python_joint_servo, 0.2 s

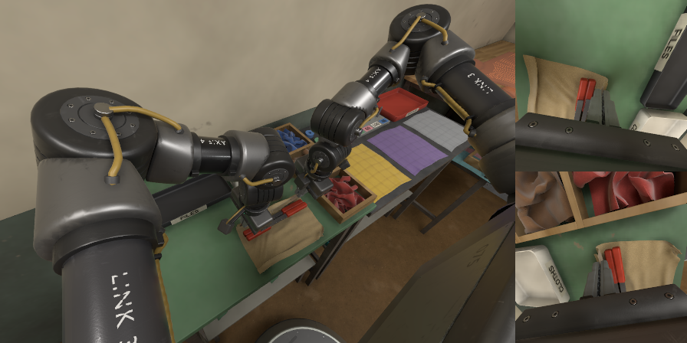R joints 106 26 -123 130 -63 -18 103, 445 -204 62, 22 -1 -98, -97 7 -22, 2. L joints 101 -6 -113 105 -68 -7 108, 459 -12 62, 22 0 -97, 97 -3 22, 2. Torso joints 755. Base. Camera 198 175 615, 52 -43 -74, -60 -80 5
right.servo_j([1.844, 0.453, -2.152, 2.262, -1.101, -0.308, 1.792])
right.gripper.move(0.002)
left.servo_j([1.769, -0.102, -1.972, 1.839, -1.193, -0.130, 1.890])
left.gripper.move(0.002)
torso.move(0.755)
base.move(0.000, 0.000, 0.000)

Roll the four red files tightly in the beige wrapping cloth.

right.servo_j([1.850, 0.427, -2.177, 2.317, -1.106, -0.374, 1.865])
left.servo_j([1.773, -0.116, -1.973, 1.897, -1.208, -0.181, 1.961])
